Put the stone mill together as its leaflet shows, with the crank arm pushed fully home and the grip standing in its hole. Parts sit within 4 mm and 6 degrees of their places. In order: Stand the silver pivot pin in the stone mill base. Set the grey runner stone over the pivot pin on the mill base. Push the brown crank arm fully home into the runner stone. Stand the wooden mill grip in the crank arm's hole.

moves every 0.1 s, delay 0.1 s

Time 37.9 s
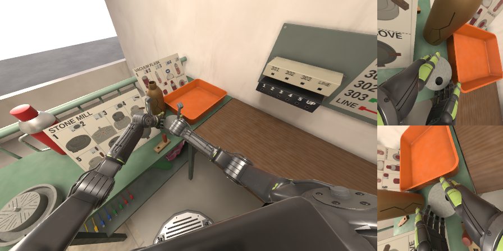C549 R469635383426540554566558548030t556604574i526643597m502655599r479648594l460623585e547613298 L475634383585542532553438442028t556396574i526361601m502344599r478353594l460377585e429602277 E485548

R482485497m504486514r506479519 Lm505520519r507521520
Rm504486513r506479519 Li499502502m505521519r508522520
Ri499490510r507479519 Lr508522520
Rm504487513r507479519 Lm505522520r509522520
Rm503487513r506478519l499501499 L522489496i498501501r509523520
R481482496i498492508m503487513r506478519 L522484496i497500500m505523520r509523520
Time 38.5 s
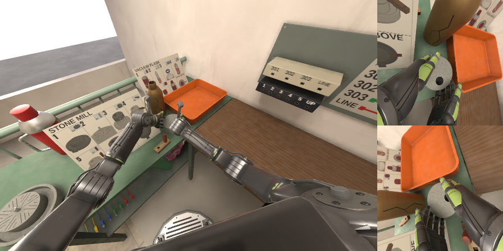C549 R470634383426541554566558548029t556604574i528642599m505653602r481646596l460624584e547613299 L474633383585543532553438442028t556396574i528361602m504345600r480353595l460377585e428602277 E485548

R482474496i497492508r506478519 L521476495r509524520e502494506
R482466495503493507500i497493507 L520467495502505493500i497499499m504524520
R482460493i497493507r506477519 L519461493501504493500i496498498m504524520r509525520
R480457490502492507500r506477519e498492510 L517458490501503493500m504524520
R477455487502489507500i496493507m502487512e498491511 L515457488501501494500i496497497r509524520
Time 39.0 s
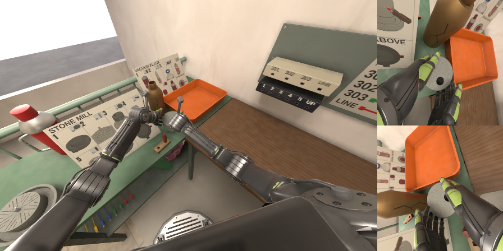C549 R470625382425540553566558548028t556604574i528641600m505653602r482646596l460625583e548612300 L474625382584543533554438444027t556396574i528362602m505346601r481355597l460377585e425600278 E485548

R474459482503487507500e497493508 L512461484501499494500i496496496
R470465477503485507500i496493506r507477519e496495505 L508466480502497493500i496496496r509524519
R467473473502483507500m502488511e496497503 L504474476502495493500i496495495e489506489
R466479471501482507500i496494505e496498502 L503480475502494493500i496495494m502523520e488507487
R465484469501482507500i496496503e497500500 L502486476502494493500e491509486
